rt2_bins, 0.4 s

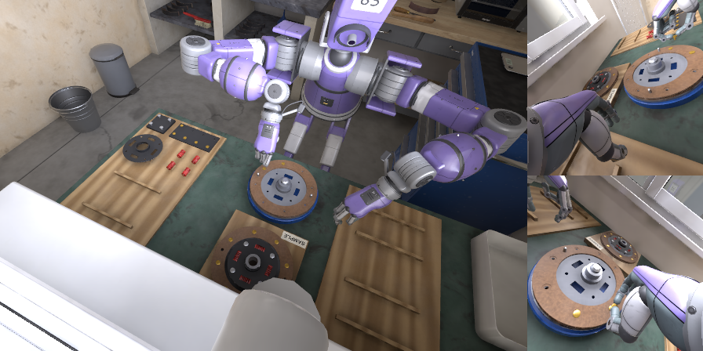R 433 -102 72, -2 0 -100, 99 13 -2, 0, tips 18 34 106, 19 56 108, 7 44 67, -10 41 60. L 522 188 72, 0 0 -100, -69 72 0, 43, tips 14 -18 124, 23 -75 126, 6 -76 126, -10 -40 66. Base. Camera 960 51 730, -57 -17 -80, -39 92 7

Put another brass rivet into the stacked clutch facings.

0 105 189 126 128 129 114 255 128 128 128 128 128 128 128 128 128 128 128 128 128 128 128 128 128 128 140 128 128 128 128 128 128 128 128 128 128 128 128 128 128 128
